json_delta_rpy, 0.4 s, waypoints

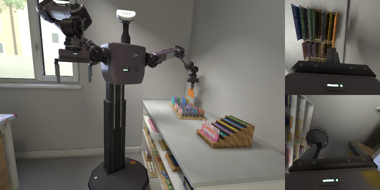R 318 -382 1134, 0 0 -100, 0 -100 0, 110. L 68 823 997, 0 0 -100, 56 83 0, 0. Base. Camera 970 -498 1198, -79 58 -19, 58 81 4

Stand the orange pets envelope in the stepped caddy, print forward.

{"right": {"position": {"x": 0.1, "y": 0.2, "z": 0.2}}, "left": {"position": {"x": 40.6, "y": -45.0, "z": 9.2}, "rotation": {"roll": -0.2, "pitch": -0.4, "yaw": 24.8}}, "base": {"forward": 0.2, "left": -0.1, "turn_left": 0.0}}
